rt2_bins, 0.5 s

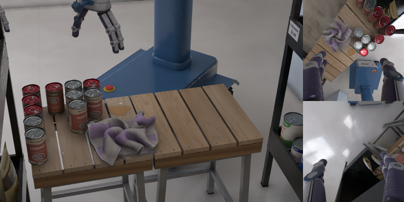R 659 -225 682, 0 0 -100, 0 100 0, 126, tips 0 -75 146, 12 74 147, -12 74 147. L 658 226 754, 0 0 -100, 0 -100 0, 126, tips 0 75 145, 12 -74 147, -12 -74 147. Camera 1600 1037 1358, -70 -47 -54, -56 83 1

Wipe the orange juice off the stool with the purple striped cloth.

0 128 128 128 128 128 128 0 128 128 128 128 128 128 128 128 128 107 176 66 129 128 158 68 128 114 128 128 146 128 128 146 128
